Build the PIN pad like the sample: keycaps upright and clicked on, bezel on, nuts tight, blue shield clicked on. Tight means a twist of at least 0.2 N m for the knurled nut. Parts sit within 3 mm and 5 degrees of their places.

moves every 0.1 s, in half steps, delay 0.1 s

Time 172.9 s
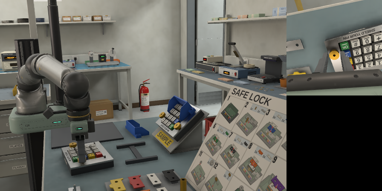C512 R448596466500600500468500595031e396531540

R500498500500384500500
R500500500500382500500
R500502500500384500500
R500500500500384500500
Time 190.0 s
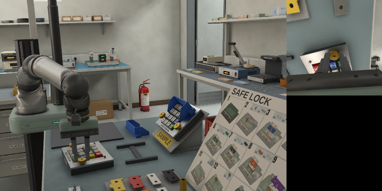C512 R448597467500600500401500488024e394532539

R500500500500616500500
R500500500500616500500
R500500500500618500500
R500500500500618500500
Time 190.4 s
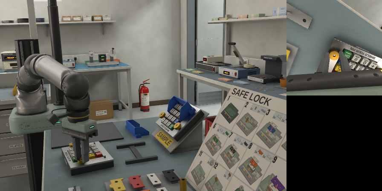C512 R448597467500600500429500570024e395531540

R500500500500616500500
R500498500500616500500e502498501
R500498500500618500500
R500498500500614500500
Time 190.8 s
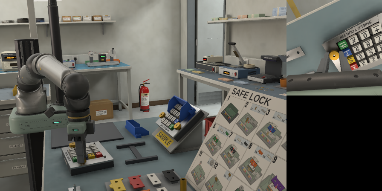C512 R448597467500600500510500599024e397531541

R500498500500586500500
R500498500500552500500
R500498500500524500500
hold
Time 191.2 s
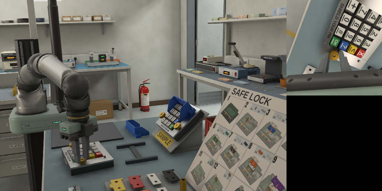C512 R448597467500600500562500579024e398531542

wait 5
R500496500
hold
hold
R500496500500500500515
R500496500500500500507
hold
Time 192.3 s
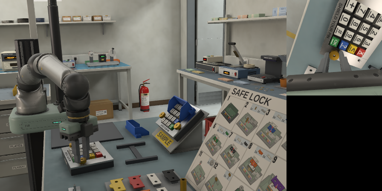C512 R448597467500600500562500578024e398531542

hold
R500502500500484500500
R500502500500440500500
R500502500500404500500
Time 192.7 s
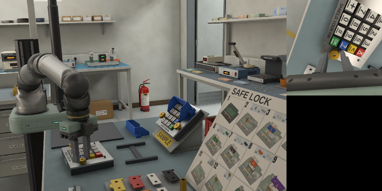C512 R448596467500600500558500581031e398531542

R498502499500394500500
R500500500500392500500
R500500500500390500500
R500500500500390500500
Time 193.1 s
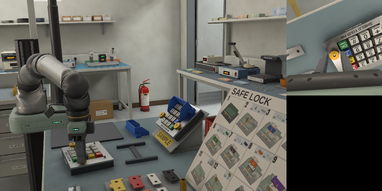C512 R448596467500600500485500599031e397531541

R500500500500392500500
R500500500500392500500
R499500502500390500500e489504490
R499500502500390500500
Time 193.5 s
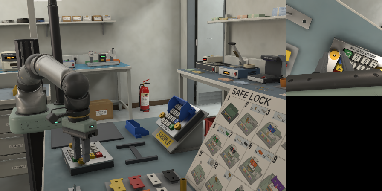C512 R448596466500600500416500555031e395531540

R498500499500392500500
R500500500500392500500
R498500499500392500500
R500500500500392500500
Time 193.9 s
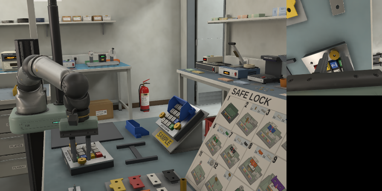C512 R448596467500600500403500475031e393532539

R502500501499392502500
R500500500499390502500
R500500500500390500500
R500500500500392500500
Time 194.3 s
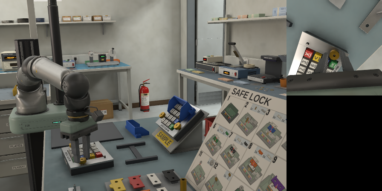C512 R448596467500600500454500411031e393533538

R500500500500392500500
R500500500500392500500
R500500500500390500500
R500500500500402500500
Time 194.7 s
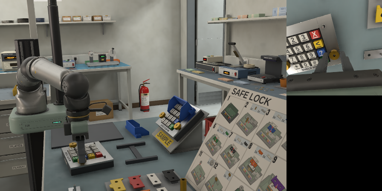C512 R448596467500600500535500406031e392534538

R500500500500434500500
R499500497500466500481
R500500500
R500500500500498500500
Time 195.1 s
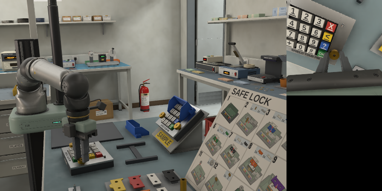C512 R448596467500600500577500437024e392534538

hold
R500500500500518500500e494502498
R500500500500564500500
R500500500500600500500
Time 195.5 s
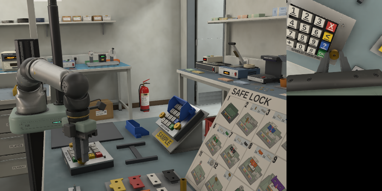C512 R448596467500600500574500433024e392534537

R500500500500612500500
R500500500500616500500
R500500500500616500500
R500500500500616500500
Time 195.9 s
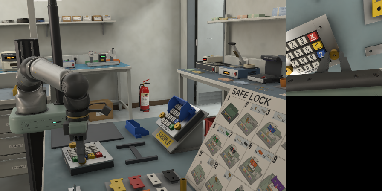C512 R448596467500600500502500400024e392533538

R501500498500616500500
R501500498500616500500e503504499
R501500498500614500500
R501500498500616500500
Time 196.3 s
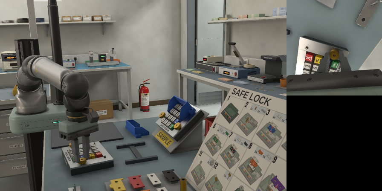C512 R448596467500600500424500435024e393533539

R501500498500616500500
R501500498500614500500
R501500498500616500500
R501500498500616500500
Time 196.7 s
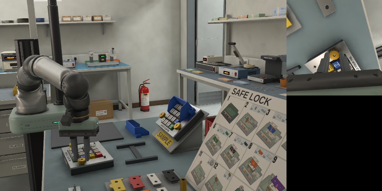C512 R448596467500600501402500517024e394532539

R501500498499616502500
R501500498499616502500
R500500500498614499500
R500500500498614499500
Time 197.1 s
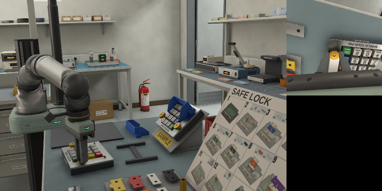C512 R448597467500600500452499588024e396532540

R500500500500616500500
R500500500500604500500
R500500500500570500500
R500498500500538500500
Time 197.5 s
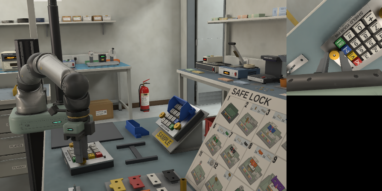C512 R448597467500600500532500595026e397530542

R500498500500516500500
hold
hold
R500500500500500500514
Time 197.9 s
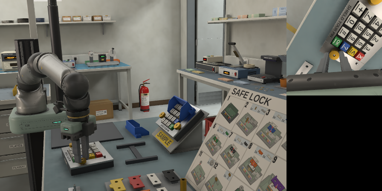C512 R448597467500600500548500588026e398530542

R500500500500500500505
hold
R500500500
R500496500
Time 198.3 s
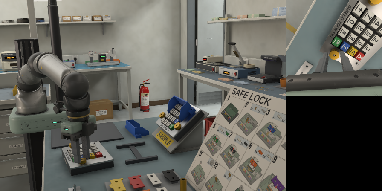C512 R448596467500600500548500588031e398530542

R500490500
R500486500
R501488503500496500500
R504492508500484500500e492488499
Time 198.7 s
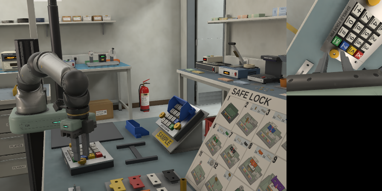C512 R448594467500600500548500588031e398530542

R506496519500464500500
R511498531500442500500
R517498544500422500500
R519498551500412500500
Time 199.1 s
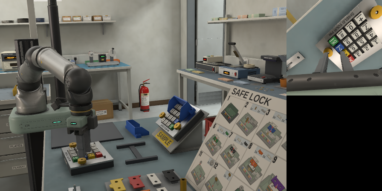C512 R450593472500600500515500599031e396524543

R519500552500408500500
R519500552500406500500
R519500551500406500500e484474505
R519498551500406500487e484478503
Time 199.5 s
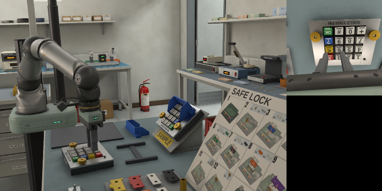C512 R454593483500600500447501585031e393514546

R519500551502406501500e490482505
R520500553502406501500e490484505
R520500553500406500500e489486503
R519498551500406500500e489488503
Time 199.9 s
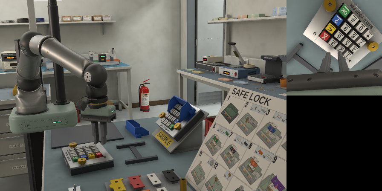C512 R459593495500600500404500528018e390509548

R519500551500406500500e491490501
R519502552500408500500e491492501
R519500552500408500500e494496500
R519500551500406500500e494498498
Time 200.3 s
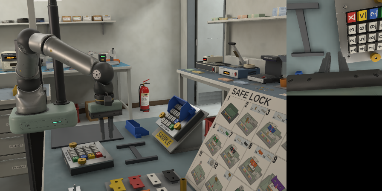C512 R463593506500600500410500457018e388507548

R519500551500406500500e497500497
R519500551500406500500e499502497
R519500551502406501500e499506496
R519500552501408503500e501506496
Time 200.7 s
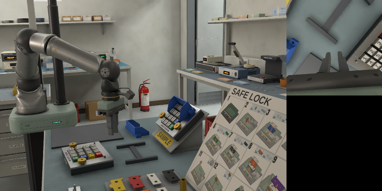C512 R468593518500600500461500408018e387507548

R519500552500406500500e502508494
R520500553500406500500e501508496
R519500551500406500500e506510496
R521500551500406500500e508512496
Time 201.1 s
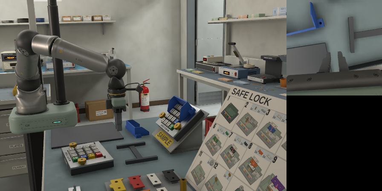C512 R472593529500600500531500405018e387508547

R519502551500406500500e508514496
R519500551500406500500e509514497
R519500552500408500500e512516496
R519500552500408500500e514518496
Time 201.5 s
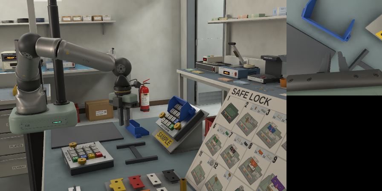C512 R477593540500600500587500450018e389511546

R521500551500406500500e516518497
R520502549500412500500e517518499
R516502541500426500500e515516499
R512504529502446501500
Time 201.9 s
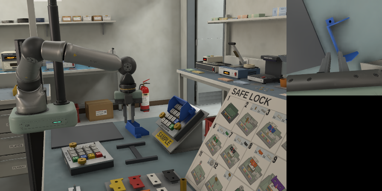C512 R481593551500600499599500516018e392515546

R505504516500470500500
R502506507500488500500
hold
hold
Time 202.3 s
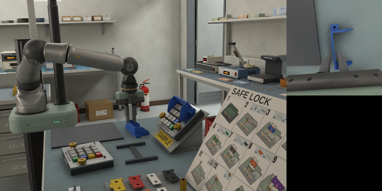C512 R482594554500600500593500536018e394517545

R500500500500500500500
hold
R498504499
R496514501
R496524501
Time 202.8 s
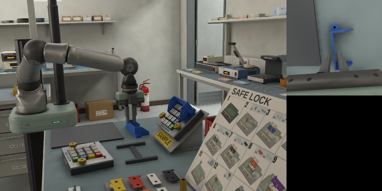C512 R482595554500600500593500536018e394517545

R497526501
R500520500
R502512501
R500508500
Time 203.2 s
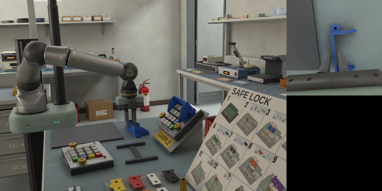C512 R482600554500600500593500536018e394519544

hold
R500500500500500500482
hold
R500500500
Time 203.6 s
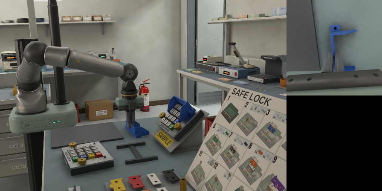C512 R482601555500600500593500536004e395519544

hold
R500494500500502500500
R499480497500504500500
R497464489500514500500
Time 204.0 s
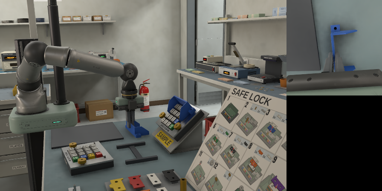C512 R482600554500600500594500535004e395519544

R492452474500536500500e482478503
R487454458500560500500
R481468443500580500500
R477484436500590500500
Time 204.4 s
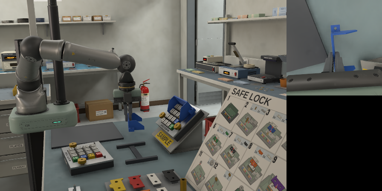C512 R479590547500600500600500501004e391514545

R476496433500594500500e482486498
R478500432500594500500e484492497
R478500432500594500500e487492500
R478498434500596500500e491492501
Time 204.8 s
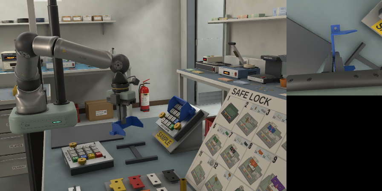C512 R474589532500600500575500434004e387510546

R476500433500596500500e493492502
R478500432500594500500e496496501
R478500432500594500500e498500499
R478500432499596502500e500502500
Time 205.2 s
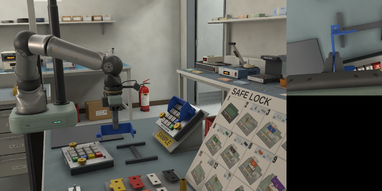C512 R469589518500600501512501401004e386509546

R478500434497596501500e503504499
R478500434498594499500
R476500431500594500500
R479500436500590500500
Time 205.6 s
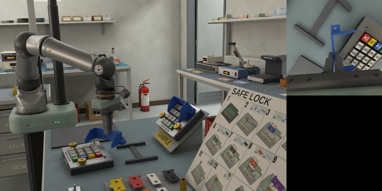C512 R463589503500600500442500418004e386510545

R483502448498576499500
R487502462498556499500
R492504479500530500500
R497504491500512500500
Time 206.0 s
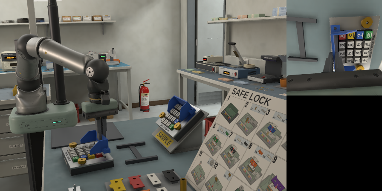C512 R460590492500600500409500457004e388512545

hold
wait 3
R500502500
hold
hold
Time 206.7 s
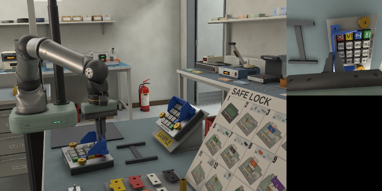C512 R460590492500600500408500460004e388513545

hold
R499504502
R499508502
R497510501
R500512500
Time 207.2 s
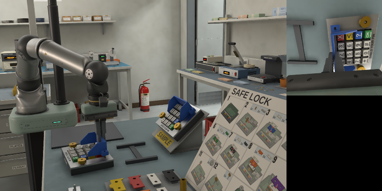C512 R459591492500600500408500460004e388513545

R500514500
R500514500
R500516500
R500520500
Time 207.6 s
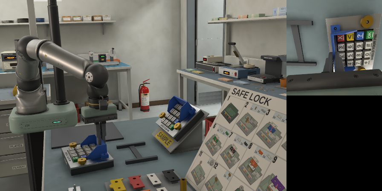C512 R459593492500600500408500460004e388514544

R500522500
hold
hold
R500514500
R500506500
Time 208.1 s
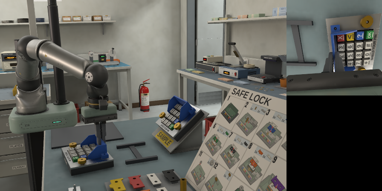C512 R459593492500600499408500460004e389514544

R500500500
R500498500
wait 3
R500500500502500501514
R500502500502500501512
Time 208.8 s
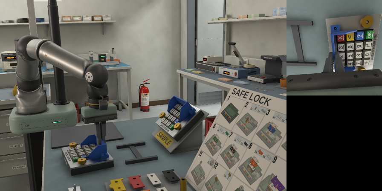C512 R459593492500600499408500460004e388513544

hold
hold
R500498500e495504496
R500488500
